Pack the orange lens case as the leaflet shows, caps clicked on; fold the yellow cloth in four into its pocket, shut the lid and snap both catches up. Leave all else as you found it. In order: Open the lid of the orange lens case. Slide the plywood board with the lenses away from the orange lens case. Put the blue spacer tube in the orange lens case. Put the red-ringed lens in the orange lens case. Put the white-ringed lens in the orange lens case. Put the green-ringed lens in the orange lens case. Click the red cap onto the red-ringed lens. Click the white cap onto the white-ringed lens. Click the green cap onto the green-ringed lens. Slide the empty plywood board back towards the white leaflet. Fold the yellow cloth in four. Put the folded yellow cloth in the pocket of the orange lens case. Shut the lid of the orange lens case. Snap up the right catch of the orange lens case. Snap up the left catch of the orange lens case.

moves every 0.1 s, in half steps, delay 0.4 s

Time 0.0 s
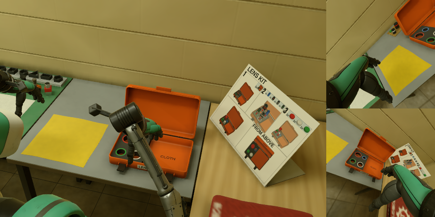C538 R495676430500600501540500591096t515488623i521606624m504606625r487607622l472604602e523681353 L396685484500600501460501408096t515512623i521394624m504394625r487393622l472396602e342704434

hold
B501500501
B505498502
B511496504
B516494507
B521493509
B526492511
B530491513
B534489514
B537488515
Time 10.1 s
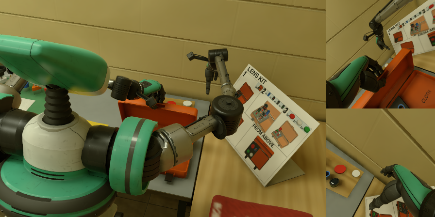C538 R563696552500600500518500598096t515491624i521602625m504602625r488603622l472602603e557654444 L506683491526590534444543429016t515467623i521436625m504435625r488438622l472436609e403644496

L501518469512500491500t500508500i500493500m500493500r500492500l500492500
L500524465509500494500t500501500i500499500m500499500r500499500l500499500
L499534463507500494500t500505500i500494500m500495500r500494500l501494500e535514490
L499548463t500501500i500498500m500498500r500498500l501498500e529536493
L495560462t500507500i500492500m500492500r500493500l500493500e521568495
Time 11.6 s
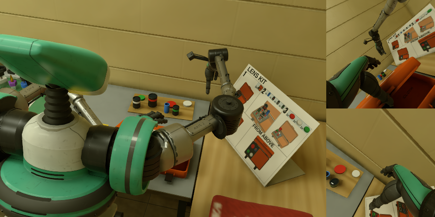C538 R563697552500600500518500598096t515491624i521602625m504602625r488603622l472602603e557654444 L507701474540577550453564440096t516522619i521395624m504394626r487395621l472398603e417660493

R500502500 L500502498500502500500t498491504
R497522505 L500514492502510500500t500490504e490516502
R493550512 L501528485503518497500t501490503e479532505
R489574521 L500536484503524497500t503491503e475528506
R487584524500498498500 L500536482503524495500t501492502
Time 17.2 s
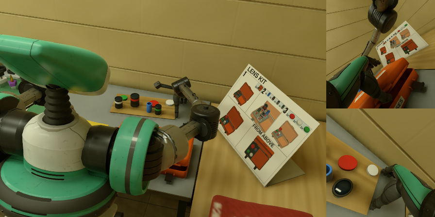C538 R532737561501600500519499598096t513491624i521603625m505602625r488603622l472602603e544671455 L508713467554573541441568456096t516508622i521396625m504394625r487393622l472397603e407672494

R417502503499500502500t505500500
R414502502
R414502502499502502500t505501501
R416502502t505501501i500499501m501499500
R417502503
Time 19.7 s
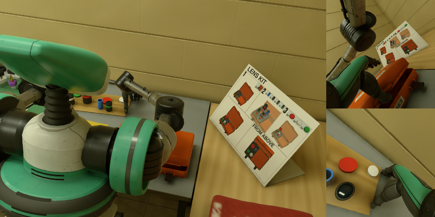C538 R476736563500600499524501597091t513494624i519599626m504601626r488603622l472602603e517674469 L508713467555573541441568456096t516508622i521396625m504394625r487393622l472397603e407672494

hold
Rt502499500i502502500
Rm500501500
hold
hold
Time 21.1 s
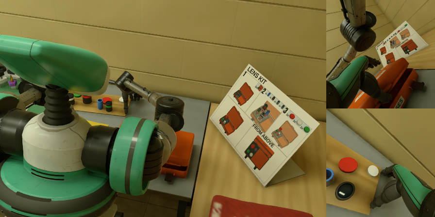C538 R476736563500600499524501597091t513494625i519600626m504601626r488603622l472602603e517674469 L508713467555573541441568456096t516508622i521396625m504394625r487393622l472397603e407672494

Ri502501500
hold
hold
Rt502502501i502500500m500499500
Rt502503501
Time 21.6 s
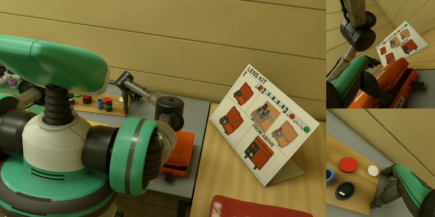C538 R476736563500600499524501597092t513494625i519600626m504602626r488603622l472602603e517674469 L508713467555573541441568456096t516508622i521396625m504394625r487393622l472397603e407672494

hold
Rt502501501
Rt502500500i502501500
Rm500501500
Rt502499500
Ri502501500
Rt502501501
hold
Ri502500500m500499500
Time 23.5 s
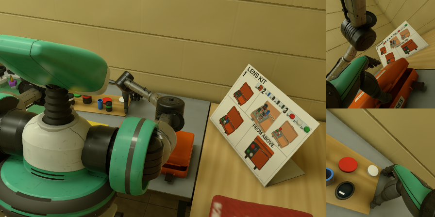C538 R478735562500600499523501597091t515495625i521601626m504602626r488603622l472602603e519673468 L508713468555573541441568456096t516508622i521396625m504394625r487393622l472397603e407672494

R603464465t500499500e581482450
R603466465e574482447
R603466465e567486443
R603466465e560484442 Lt499499500
R602466463e554482442 L500494502
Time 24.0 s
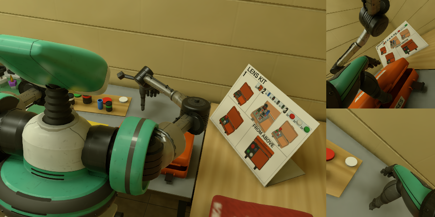C538 R501723555500600500523500597096t515491624i521602625m504602626r488603622l472602603e541667458 L508713467555573541441568456096t516509622i521396625m504394625r487393622l472397603e407672494

R602468461e550484441 L504480507497500505500
R599466460t500504500i500498500m500497499r500496500l500497501e545486438 L508462515494500510500t498496502i500501500m500502500r500502500l500501500
R594466453i500497500e542486434 L506450517t498497501i500499500m500501500r500501500l500499500
R587462442498498500500t500505501i500496500m500496500r500495500l500498501e541484429 L505438521t499491503i500503500m500504500r500503500l500503502
R578462432498490500500i500496499m500495500r500495500l500496502e540484417 L507432529500496500500t499494502i500502500m500505500r500504500l500503501
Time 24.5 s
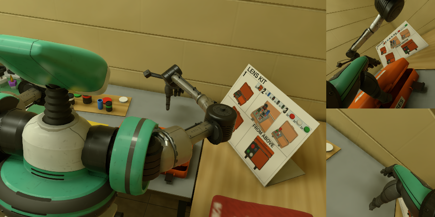C538 R526716547500600500523500597096t515491624i521602625m504602626r488603622l472602603e554664446 L508713468554573541441568456096t516508622i521396625m504394625r487393622l472397603e407672494

R570460424500484502500t500506500i500493500m500494500r500495500l500493504 L507430537500490500500i500506500m500508500r500508500l500507503
R560460414500480502500t500507500i500496500m500495500r500495500l500495502 L504436544500486500500t499497501i500505499m500511500r500511500l500506503
R550462408498480500500t500494498i500494500m500495500r500495500l501493503 L500446545499482502500t499498500i500504498m500512500r500511500l500505503e497472503
R543460405498480500500i500495500m500495500r500495500l501494502 L496460544497480505500t499499500i500507499m500512500r500511500l500509503
R540462408500480502500t500491499i500495500m500495500r500495500l500494501 L495470540494482508500i500510500m500512500r500511500l500509502
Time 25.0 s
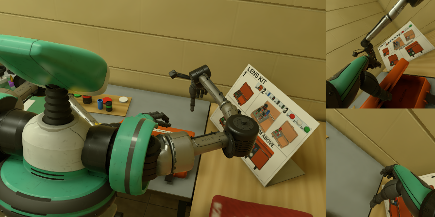C538 R549706532500600500519500598084t515496625i521596625m504596625r488597622l472598606e566660428 L509698473550577539439564453091t516507624i521403627m504398625r488398622l472401605e404664496

R534468418500482502500i500495500m500495500r500495500 L494480534490484511500i500512500m500512500r500511500l500511501
R526476436499486502500t500505501i500499500m499500500r500495500l500499500 L495484532487486513500i500511500m500512500r500511500l500512500
R512488466498492500500t500518502i500494500m500498500 L492484529483488516500i500511500m500512500r500512500l500512500
Rt500504500i500498500m500498500 L493482532479490517500i500512500m500512500r500512500l500512500
Rt500504499 L503478549476494520500i500513500m500512500r500513500l500512500e496480501
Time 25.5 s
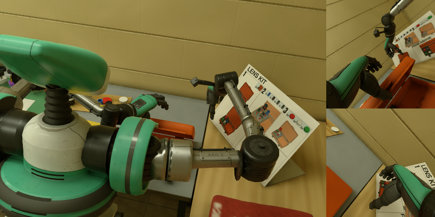C538 R561696508500600501501499600081t515492624i521588625m504588625r488589622l473587609e571657402 L508687484540581543445559441075t517506624i521415626m504417625r488415622l472413609e404658497

Rt500505499 L516476566473498523500i500512500m500506500r500506500l500507500e500478500
Rt500508501i500496500m500497500 L520478577471500525500i500506500m500505500r500506499l500505500e510482498
Rt500501500i500501500m500499500 L523486581471500523500t499496500i500501499m500501499r500505499l500504500e521488495
Rt500503500i500501500 L524494583471500523500t499490502i500501499m500502499r500505500l500505500e531490491
Rt500511499i500496500m500498500 L524500583472500521500t500485502i500499499m500496499r500495500l500495500e542492488
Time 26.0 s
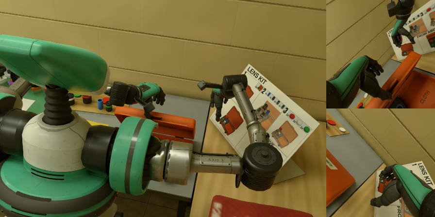C538 R564694502500600501496499600067t515502624i521584625m504585625r488585622l473587609e571656394 L508682496521594527442534426055t516506624i521435626m504437626r488435622l472434609e403653497

Rt500499500i500501500m500501500 L522506575474500521500t501482501i500502498m500497499r500491500l500491500e550492484
Rt500500499 L518514566479500517500t501490501i500493500m500490500r500485500l501485500e547486483
Rt500497500 L514514550486500511500t502490500i500495500m500493500e535478483
L510504533493498506500e521472487
L502472510t503496499i500495500m500495500r500496500l500496500e508456490
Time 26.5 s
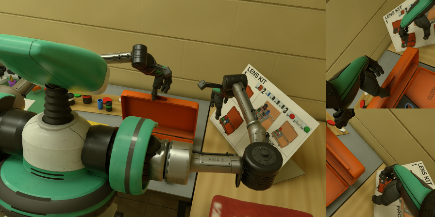C538 R564694502500600501496499600054t515512625i521581625m504583625r488585622l473587609e571656394 L512681515500600500438500422043t513494626i521438624m504436624r488434621l472432609e413650494

L486444501503500497500t502495499i500494501m500497501r500500499l499500500e483446498
R500496498 L450442508509500494500t501502499i500487501m500491501r500495500l500495500e442456514
L422464519509500494500t500499499i500493501m500497501r500499500l500499500e409480524
L417484524508498492500t500506499i500491500m500493500r500494500l500494500e407498524
L433496522507500494500t500510500i500489500m500490500r500490500l501493500e424504516
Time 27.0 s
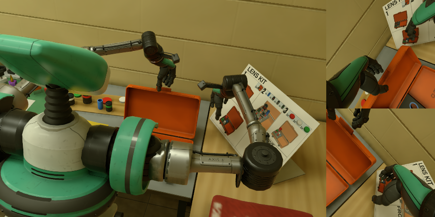C538 R564694502500600501496499600060t515509625i521584625m504584625r488585622l473587609e571656394 L514678522494600493438491422041t515485625i521431624m504427624r487423622l473421609e419644491

L464502513503500497500t500511500m500489500r500490500
Lt500507500
Ll500497499
Ll499497499
Li500499500
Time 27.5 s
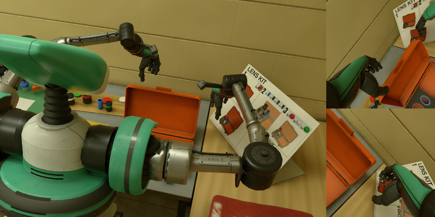C538 R564694502500600501496499600060t515509625i521584625m504584625r488585622l473587609e571655394 L497672527500600500438500422061t515491624i521415625m504415625r487414622l473413610e400638495

Lt500503501i501496501m500498500r500503500
Lt500508500i501491500m501494500r500519495l501510502
Lt500513499i502487499m502488500r501543476l505537495
Lt500513498i502488498m502486500r502543457l507551472
Lm502489500r505527456l504536453
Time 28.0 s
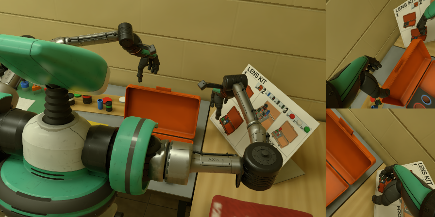C538 R564694502500600501496499600060t515509625i521584625m504584625r488585622l473587609e571656394 L497672527500600500438500422070t515496624i521411625m504411625r487410621l473410609e398639495

Lr502508469l502512458
Lr500502490l500499480
Lr500500494l501499492
Lr500500498l500499497
L487506507t500490501i500509501m500506499r500500497l500499497
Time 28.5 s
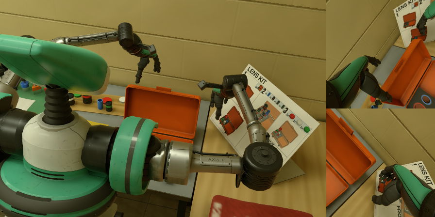C538 R564694502500600501496499600060t515509625i521584625m504584625r488585622l473587609e571656394 L497672527500600500438500422096t515511623i523395624m506395626r490459576l479463574e398639495

L465518519m500511499
L445528529t500486501i500513501m500511500
L438532533t500488500i500512500m500513500
L436534534t500486500i500513500m500513500
L438534533t500488500i500512500m500512500e445518501
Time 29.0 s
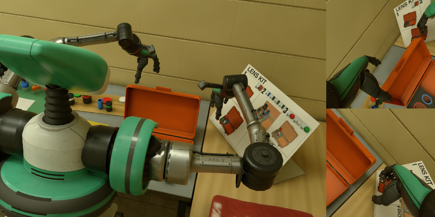C538 R564694502500600501496499600060t515509625i521584625m504584625r488585622l473587609e571656394 L496673528500600500438500422093t515507624i523400625m507397625r490460567l478461560e398639495

L440538533t500494500i500505500m500512500e448514498
L440540533t500496500i500505500m500505500
L435550536t500497500i500504500m500505500
L427564540t500497500
L426574542t500497500m500503500r500500499
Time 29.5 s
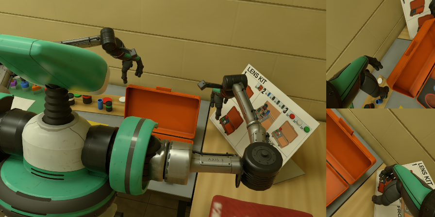C538 R564694502500600501496499600060t515509625i521584625m504584625r488585622l473587609e571656394 L480681536500600500438500422055t515488624i523419625m507417625r490460566l478461559e383645497

L425578540t500499500m500501500
L427580538t500496500i500502500m500502500
L429582538t500499500i501500500m500499500e457530484
L435578536m500499500e466526486
L444572532t500501500i500499500e474524488
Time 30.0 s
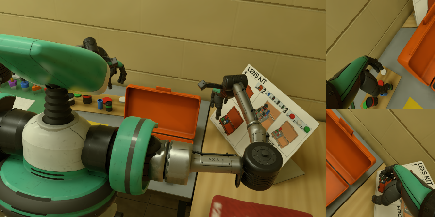C538 R564694502500600501496499600060t515509625i521584625m504584625r488585622l473587609e571656394 L460699548500600500438500422045t515483624i523423625m507424625r490460566l478461559e367654494

L462556521
L481526509
hold
hold
hold
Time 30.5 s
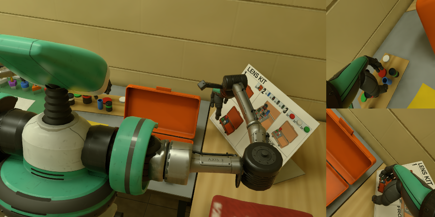C538 R564694502500600501496499600060t515509625i521584625m504584625r488585622l473587609e571656394 L445718556500600500438500422044t515482624i524423625m507423625r490460566l478461559e359662490

hold
L500516502t500497500i500503500m500503500
L501532504i500501500m500501500
L501542504t501487498i500506499m500506499r500499499l501500499
L503536503t500497500i500504500m500504500r500500501l501500500
L502522500t500495499m500504499r499500500
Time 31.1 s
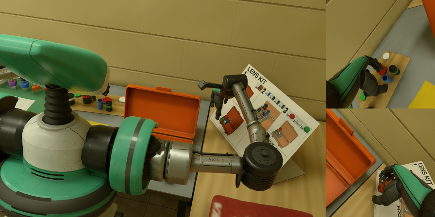C538 R564694502500600501496499600060t515509625i521584625m504584625r488585622l473587609e571656394 L444719556500600500438500422044t515483624i524423625m507423625r490460566l478461559e358662490

Lt501486497i499508499m499508498r500500498l500500498
Lt500500501i500501500m500501500r500499500l500500501
L500500500t501493499i500505499m500504500r500500498l500500499
Lt501487496i499507498m500508498r500500497l500500498
Lt503474490i499514496m499514495r500500497l501500497
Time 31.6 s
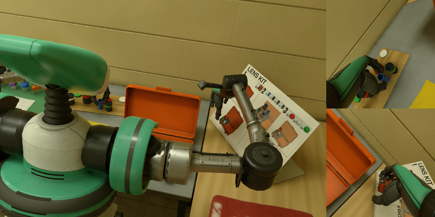C538 R564694502500600501496499600060t515509625i521584625m504584625r488585622l473587609e571656394 L444727557500600500438500422030t515474623i524429625m507429624r490460566l479461559e360665490

Lm499513495r500500497
Lt501482493i499509498r500500497l501499498
Lt500488496i499505499m500511497l500500498
L498500500r500500497l500500498
Lr500499497l500500498
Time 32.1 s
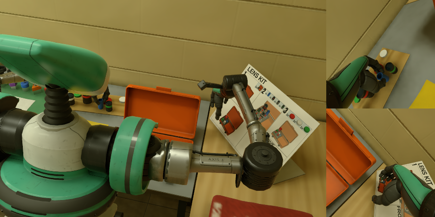C538 R564694502500600501496499600060t515509625i521584625m504584625r488585622l473587609e571656394 L444727557500600500438500422015t516465622i523437624m506433624r490460562l479461557e360666490

L500496500l500499498
L500468500
L501436498
L506414484t499485495i499505499m501511496r500499499l500499499e489462498
L515416461t499487495
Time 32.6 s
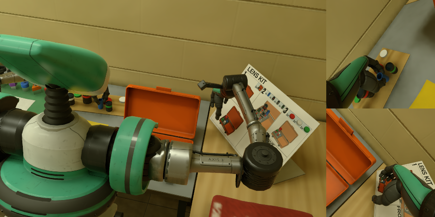C538 R564694502500600501496499600060t515509625i521584625m504584625r488585622l473587609e571656394 L444727557500600500438500422015t517466623i523438624m505434625r490460558l479460553e360666490

L528442436t499485495l500499499
L537474413t500482493i499506498m499513495r499499499
L540494402t501479492i499508498m499514494
L540498402t502478491i499508497m499515493e505494503
L544500401t502476490i498510497m500518493e514492507
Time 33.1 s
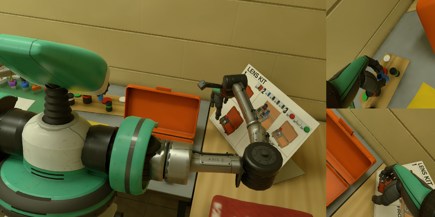C538 R564694502500600501496499600060t515509625i521584625m504584625r488585622l473587609e571655394 L446712553500600501438501422015t516466623i523438624m506434625r490458557l478459552e358659490

L549498404r500499500
L556498408
L564500415
L575500425
L583498433e586496525
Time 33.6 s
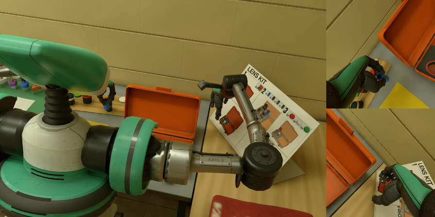C538 R564694502500600501496499600060t515509625i521584625m504584625r488585622l473587609e571656394 L456709529500600501438501421014t516465623i523440624m506434625r490458556l478458551e358657490

L590500439e593494521
L592502447t501481493i499505498m499513494e600500515
L589514452t501483494e598508507
L577530459
L548548476t501481493
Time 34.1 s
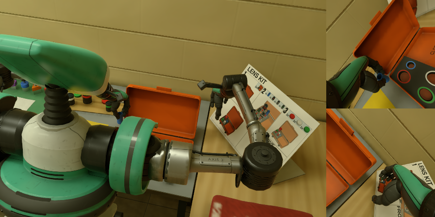C538 R564694502500600501496499600060t515509625i521584625m504584625r488585622l473587609e571656394 L474709508500600500438500421014t516466623i523440624m506435625r490457556l478458551e373658496

L518562490t501478492i499507498m500515494
L501544498t501475490i499508497m500516493
Lt501477491i499507498m500515493
L498500500t500482493i499505498m500514494
Lt500484494m500513494
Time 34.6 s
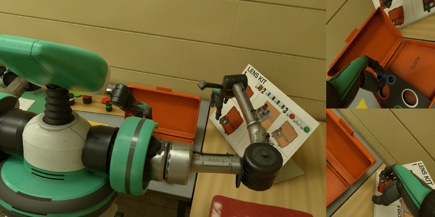C538 R564694502500600501496499600060t515509625i521584625m504584625r488585622l473587609e571656394 L495715498499600500438500421014t516467623i523440624m505435625r490457556l478458551e396661497

hold
L501502498506500501500t500483494i499504499
L501504496513500503500
L501506496513500501500
L500508498
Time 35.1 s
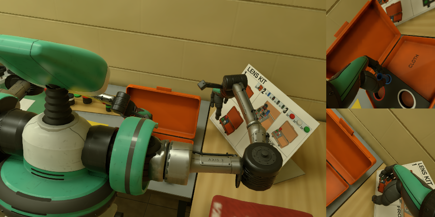C538 R564694502500600501496499600060t515509625i521584625m504584625r488585622l473587609e571656394 L495721497500600500438500422014t516466623i523440624m505435625r490457556l478458551e396664497

L500510500
L500510500
L500510500
L500512500e502498500
L500512500
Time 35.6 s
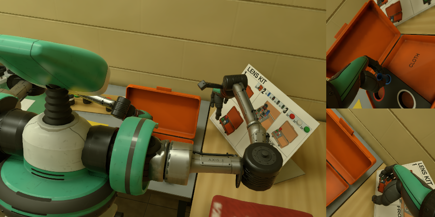C538 R564694502500600501496499600060t515509625i521584625m504584625r488585622l473587609e571656394 L495722497499600507438505422014t516467623i523440624m505435625r490457556l478458551e398664497

L500510500
L500510498
L500510500
L500510500
L498510500
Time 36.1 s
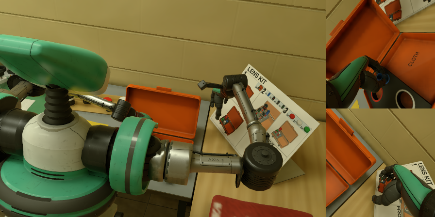C538 R564694502500600501496499600060t515509625i521584625m504584625r488585622l473587609e571656394 L495726497499600507438505422014t516467623i523440624m505435625r490457556l478458551e398665497

hold
hold
hold
L500500500t499491497i500502499m500507497
L500498502t499500500i500501500m500501500
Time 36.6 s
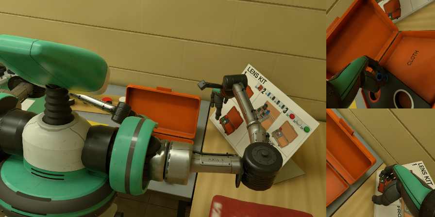C538 R564694502500600501496499600060t515509625i521584625m504584625r488585622l473587609e571656394 L495728497499600507438505422014t516466623i523440624m505435625r490457556l478458551e398666497

L500496502t500501500i500499500m500499500
L500494500t500501500i500498500m500499500
L500492500t500501500i500497500m500498500
L500484500t500499500i500499500m500501500
L500470500t500506500i500495501m500495500r500501501l500500501
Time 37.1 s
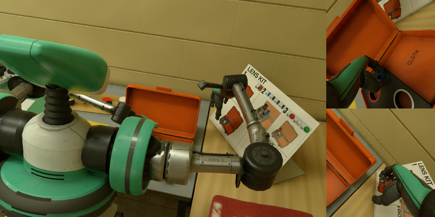C538 R564694502500600501496499600060t515509625i521584625m504584625r488585622l473587609e571656394 L495728497499600507438505422016t515468624i523439624m505434625r490457556l478458551e398666497

L498454500t500504500i500497500m500498499r500502502l501502502
L486442501t500510501i500491501m501492500r500502504l501502504
L465440506t500504500i500496500m501498500l501502505e462464505
L433456512t500508500i500492500m501493500e429468505
L406472518498500500500t500503500i500497500m500498500r500501505l500500504e401480499
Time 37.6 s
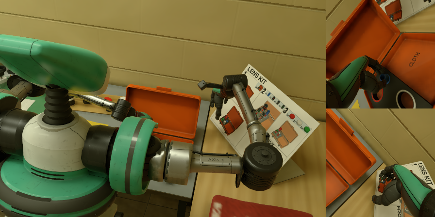C538 R564694502500600501496499600060t515509625i521584625m504584625r488585622l473587609e571656394 L495722497499600507438505422026t515472624i523434625m505430625r490458557l478459552e398664497

L391484526496500501500t500508500i500492500m500493500l500500502e384490489
L393486534t500503500i500497500m500498500r500500504l500500502e380490479
L400490546496500501500t500508500i500492500m500493500r500500502e390490471
L408492561t500508500i500492500m500493500e399494464
L422492578496500501500m500494500r500500501l501500501e417494464
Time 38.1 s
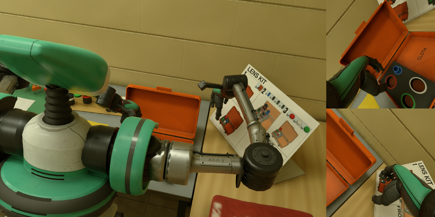C538 R564694502499600501496499600060t515509625i521584625m504584625r488585622l473587609e571656394 L480712500500600507438505422040t515480624i523426625m506424625r490460563l478461558e384658497

L433496588t500504500e439496469
L443500596498500500500e458498477
L448502601498500499500e473500484
L448500603498500499500
L448498601
